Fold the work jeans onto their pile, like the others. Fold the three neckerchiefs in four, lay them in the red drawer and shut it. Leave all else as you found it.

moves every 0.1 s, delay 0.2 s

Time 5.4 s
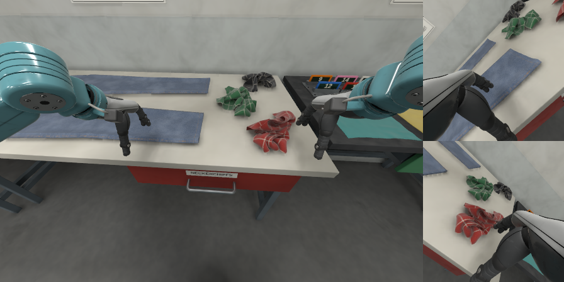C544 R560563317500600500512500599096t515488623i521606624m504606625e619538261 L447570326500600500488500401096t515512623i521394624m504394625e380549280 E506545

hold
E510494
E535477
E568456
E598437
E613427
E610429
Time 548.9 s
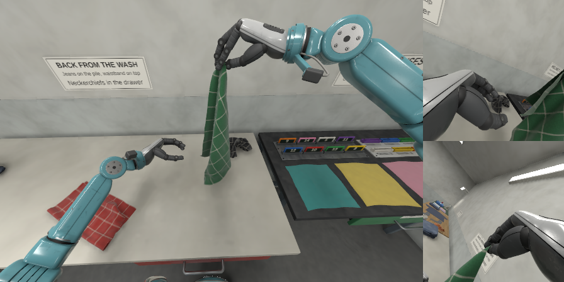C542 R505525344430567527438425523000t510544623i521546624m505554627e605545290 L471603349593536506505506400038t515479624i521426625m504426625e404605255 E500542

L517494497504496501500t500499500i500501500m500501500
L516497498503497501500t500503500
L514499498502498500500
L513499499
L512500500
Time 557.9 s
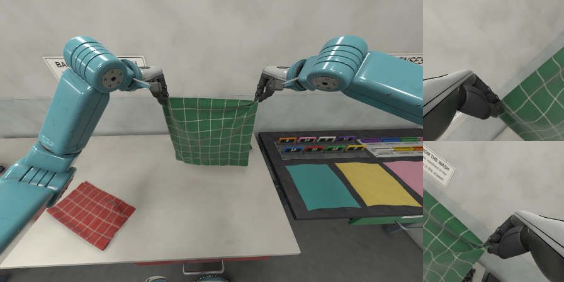C542 R538554361481592534488463592000t510545623i521547624m505554627e611537285 L462554362512592536491537408000t514460625i521453625m506454625e408569295 E500542

hold
hold
hold
hold
hold
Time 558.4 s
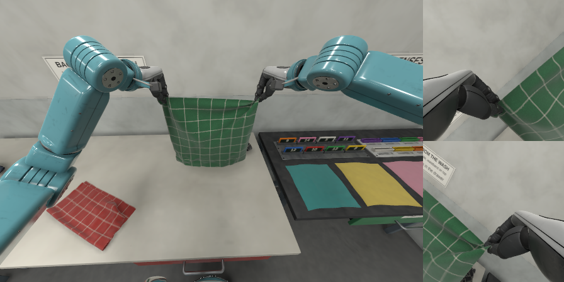C542 R538554361481592534488463592000t510545623i521547624m505554627e611536284 L462554362512592536491537408000t514460625i521453625m506454625e408569295 E500542

hold
hold
hold
hold
hold
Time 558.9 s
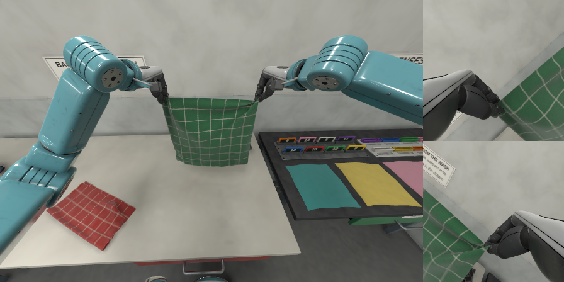C542 R538554361481592534488463592000t510545623i521547624m505554627e611536284 L462554362512592536491537408000t514460625i521453625m506454625e408569295 E500542

hold
hold
hold
hold
hold
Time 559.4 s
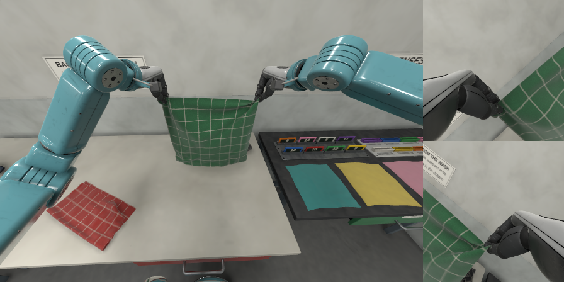C542 R538554361481592534488463592000t510545623i521547624m505554627e611536284 L462554362512592536491537408000t514460625i521453625m506454625e408569295 E500542

hold
hold
hold
hold
hold
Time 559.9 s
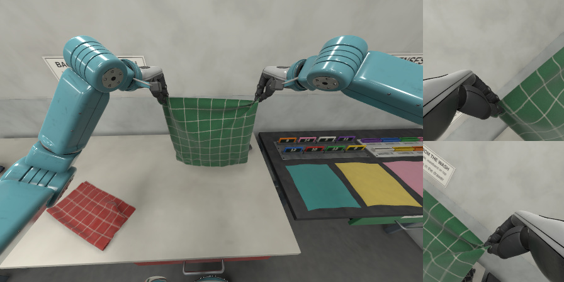C542 R538554361481592534488463592000t510545623i521547624m505554627e611536284 L462554362512592536491537408000t514460625i521453625m506454625e408569295 E500542

hold
hold
hold
R500500508501499499500 L499500508501500500500
R500499517503497499500 L499500517502500500500
R501499526504496500500e493499506 L499499526503500499500
